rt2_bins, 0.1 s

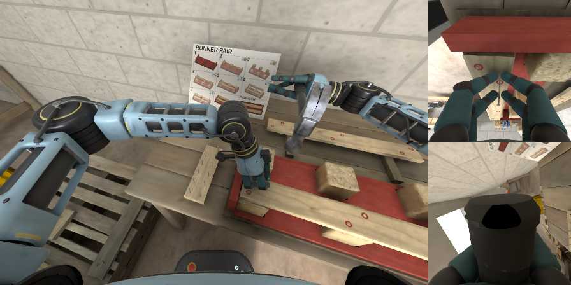R 585 -200 260, 38 93 1, -29 12 -95, 0, tips 19 22 128, 19 31 141, -19 12 140, -19 -12 140. L 329 -134 103, -15 -43 -89, 95 -30 -1, 4, tips 19 10 131, 19 -10 130, -19 -11 131, -19 10 131. Base. Head 0 50. Camera 131 -2 515, 63 0 -77, 0 -100 0

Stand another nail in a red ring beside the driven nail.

0 128 128 128 128 128 128 255 128 128 128 128 128 127 128 128 128 128 128 128 128 128 128 128 128 128 228 128 128 128 128 128 128 128 128 128 128 128 128 128 128 128 128 128
